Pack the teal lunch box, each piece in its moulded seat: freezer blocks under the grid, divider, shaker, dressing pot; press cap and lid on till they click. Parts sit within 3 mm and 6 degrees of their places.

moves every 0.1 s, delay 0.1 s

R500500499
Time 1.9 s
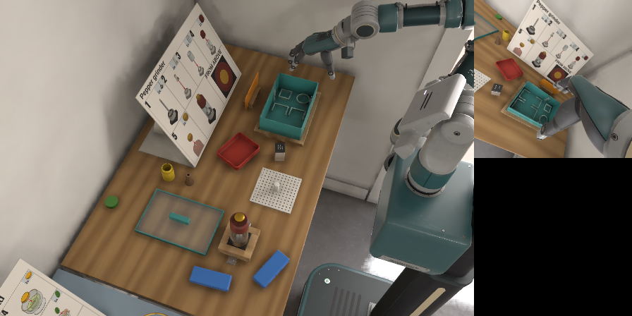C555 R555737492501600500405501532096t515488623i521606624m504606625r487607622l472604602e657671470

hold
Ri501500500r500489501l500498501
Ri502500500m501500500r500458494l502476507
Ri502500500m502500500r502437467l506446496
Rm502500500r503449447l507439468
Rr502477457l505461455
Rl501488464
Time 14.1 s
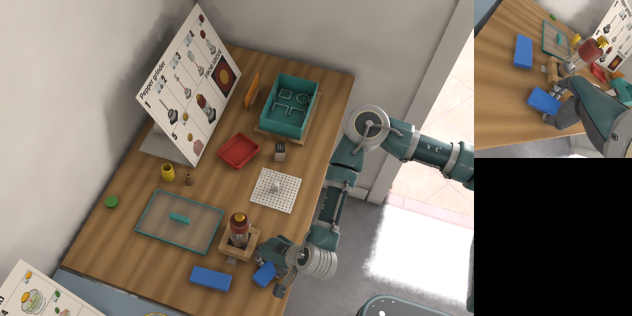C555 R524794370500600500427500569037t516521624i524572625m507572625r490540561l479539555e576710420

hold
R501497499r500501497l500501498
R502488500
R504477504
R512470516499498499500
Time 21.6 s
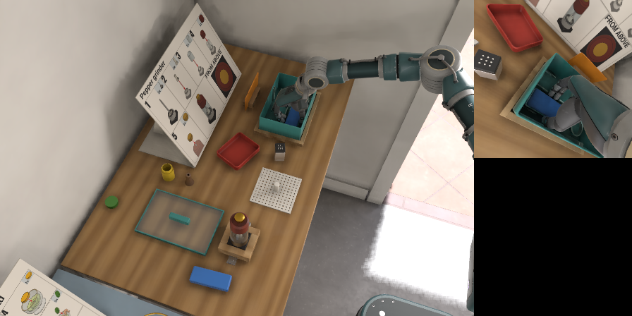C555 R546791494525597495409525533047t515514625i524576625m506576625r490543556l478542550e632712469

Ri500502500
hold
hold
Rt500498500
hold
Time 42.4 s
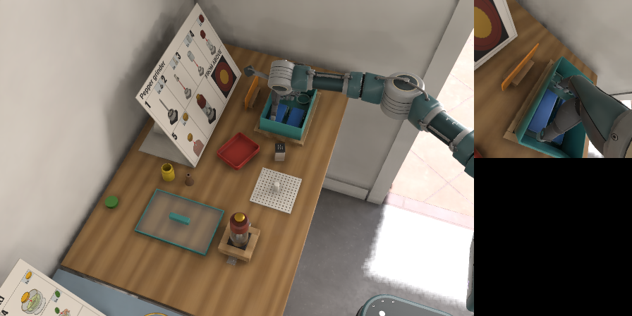C555 R535783501494598484534517592096t515485621i521605624m504610623r488610620l472608600e609724459

R501469499
R501471498
R501477498
R501487498
hold
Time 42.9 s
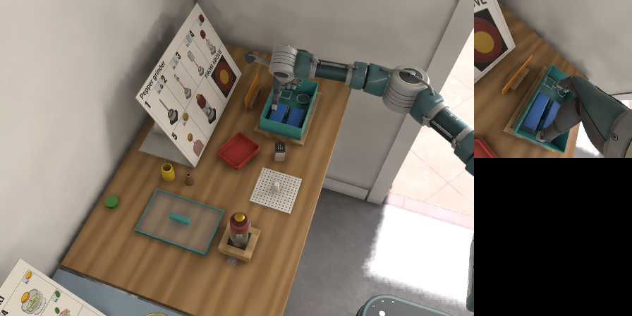C555 R535771501494599484534517592096t515485621i521605624m504610623r488610620l472608600e609719459

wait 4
R501499499i501503499m500499501r500492502l500498501
Rt500501501i502502499m501498501r500460497l501479508
Rt500502502i502500500m501497502r501435472l505446499
Ri502499500m502497501r502444451l507436472
Rm501498501r502473451l505455455
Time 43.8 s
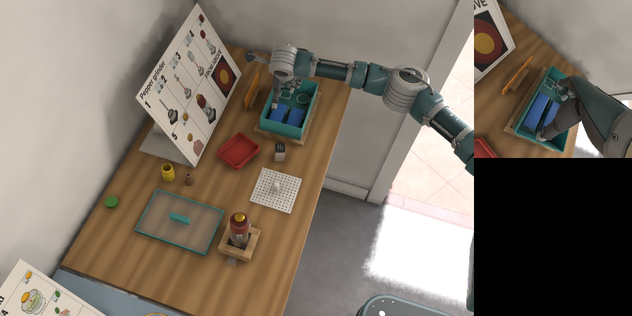C555 R535771501494598484534517592096t515486622i523604625m505608625r489554605l475567605e609719459

Rr501494477l502486463
Rr501500491l500499483
hold
R500499492500497500500t500506502i500497500m500494500r500501497l500500498
R500498481501493499500t500511502i500492500m500489500e506497504
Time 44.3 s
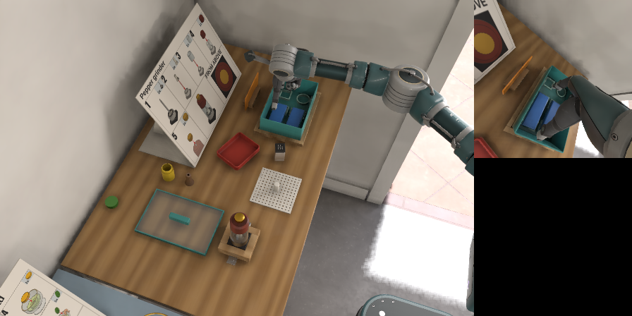C555 R535771501494599484534517592096t515487623i523601626m506606625r490540567l478538561e610719459

R499497467503487499500t500512501i500492499m500488500r500500499
R498496454504481500500t500512500m500488500
R497498444504477500500t500509499i501494499m500488500
R497500439504475500500t500511500i500489500m500488500
R497502438504474500500t500512500i500488500m500488500e506502503
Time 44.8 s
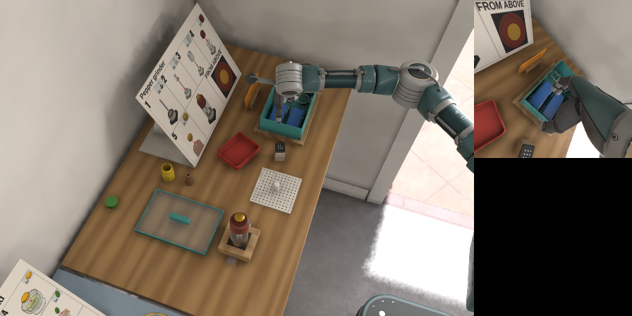C555 R534770480499599488505512599068t515505624i524589625m506587625r490540566l478539560e617719464

R497504437503474500500t500512500i500488500m500488500e502501501
R498506438503474500500t500510500i500488500m500488500e500500500
R498508438504474501500t500509500i500489500m500495500
R497508440504475502500t500508500i500495500m500495500
R497510442503476502500t500503500i500497500m500497500
